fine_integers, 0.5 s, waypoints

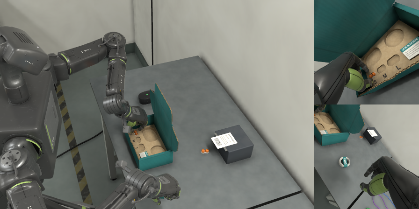R 450 -222 131, 0 0 -100, 76 65 0, 9, tips 15 30 125, 15 64 125, 6 44 74, -10 40 66, -21 39 60. L 375 173 48, -15 22 -96, -95 -31 8, 9, tips 15 -30 124, 15 -64 125, 7 -44 70, -10 -41 64, -21 -39 58. Base. Camera 386 -915 1165, 5 74 -67, 100 -8 0
44977,-22203,13148,-13154,-28509,-52,906,1483,2970,12470,1507,6396,12549,624,4356,7438,-1020,4025,6642,-2135,3912,6000,37531,17285,4770,-24421,17957,3859,918,1518,-2984,12443,1532,-6419,12516,676,-4385,7044,-959,-4086,6353,-2113,-3903,5793,0,0,0

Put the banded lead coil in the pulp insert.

44969,-22207,13155,-13153,-28507,-43,967,1527,2895,12494,1483,6385,12549,612,4361,7453,-1027,4024,6651,-2100,3916,6007,39255,16226,9719,-22675,19567,3923,4296,1493,-712,12464,1536,-8644,12522,613,-4382,7361,-957,-3982,6576,-2101,-3910,5905,-3,7,2
